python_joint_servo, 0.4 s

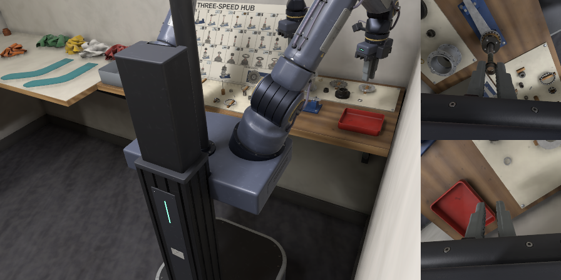R joints 6 25 -12 89 -16 61 -67, 474 -369 977, 0 0 -100, 84 -54 0, 15. L joints -29 50 31 73 -36 82 -61, 421 -125 1046, 1 0 -100, -81 59 0, 14. Torso joints 518. Base. Camera -661 -476 1501, 67 46 -58, 51 -86 -9
right.servo_j([0.112, 0.435, -0.207, 1.558, -0.286, 1.064, -1.172])
right.gripper.move(0.015)
left.servo_j([-0.507, 0.880, 0.548, 1.270, -0.631, 1.427, -1.058])
left.gripper.move(0.014)
torso.move(0.518)
base.move(0.000, 0.000, 0.000)

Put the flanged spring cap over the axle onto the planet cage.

left.servo_j([-0.493, 0.894, 0.537, 1.307, -0.642, 1.379, -1.050])
left.gripper.move(0.000)
